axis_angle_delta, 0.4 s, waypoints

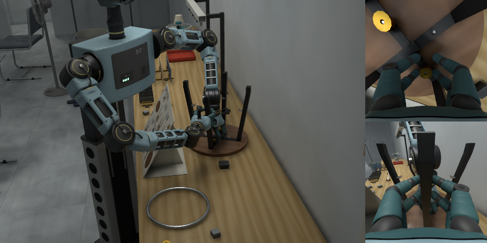R 300 249 219, -31 95 0, 95 31 1, 15, tips 19 -15 131, 19 16 130, -19 16 130, -19 -16 130. L 278 345 44, 3 9 -100, 95 -30 0, 22, tips 19 20 131, 19 -19 131, -19 -21 131, -19 20 131. Base. Camera 1266 -1073 1025, -57 68 -46, 78 62 -5

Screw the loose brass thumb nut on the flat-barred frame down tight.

right position: 0.0 0.0 0.0; rotation: -0.02 0.91 -0.41 0.1; gripper: 0.0; thumb: 0.0 0.9 -0.3; index: 0.0 -1.2 -0.5; middle: 0.0 -1.4 -0.6; ring: 0.0 1.2 -0.4
left position: -1.8 -0.4 -0.1; rotation: 0.00 0.00 1.00 60.4; gripper: 2.3; thumb: 0.0 -0.1 0.1; index: 0.0 0.1 0.0; middle: 0.0 0.3 0.0; ring: 0.0 -0.3 0.0
base: 0.0 0.0 0.0
